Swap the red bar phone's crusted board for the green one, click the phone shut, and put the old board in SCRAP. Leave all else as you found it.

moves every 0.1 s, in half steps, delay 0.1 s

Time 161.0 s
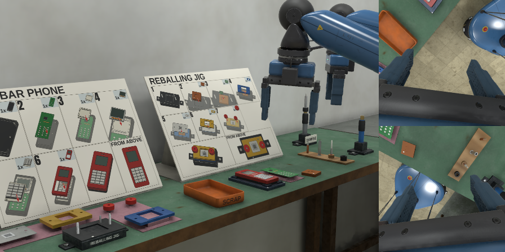C511 R601559633495600501511499599094e676512600 L555558552496600507596506472094e630525525

hold
B500502500
B500507501
B499514502
B499521504
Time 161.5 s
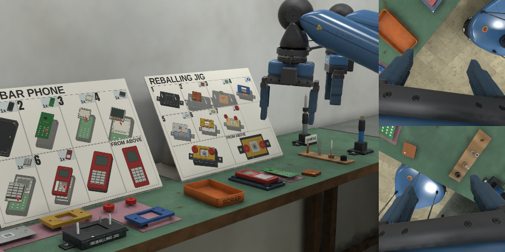C511 R599559631495600501510500599094e674512598 L553558551496600507596506472094e627525523

B498528505
B498534505
B498539506
B497543507
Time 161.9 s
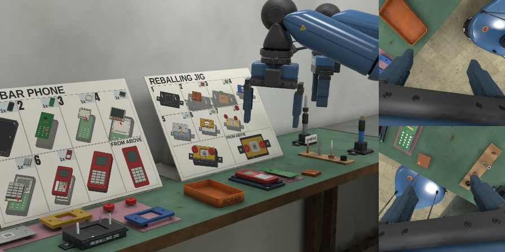C511 R585559621495600501509499600094e660512590 L540558540496600507596506474094e616525514

B497547508
B497549508
B497551508
B497552508
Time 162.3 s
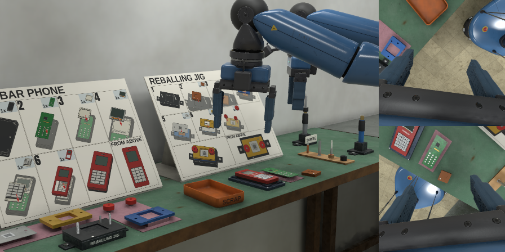C511 R562559605495600501506499600094e641512577 L520558522496600507597506477094e598525500

B497552509
B497551508
B497548508
B497545507
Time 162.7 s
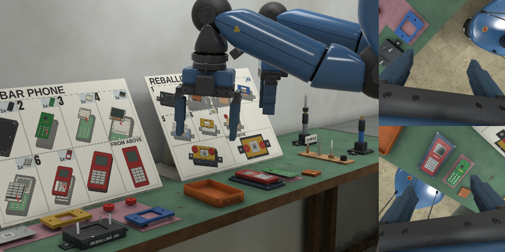C511 R544559591495600501504499600094e622512563 L504559507496600507598506479094e581525485

B497541507
B498537506
B498531505
B498525504
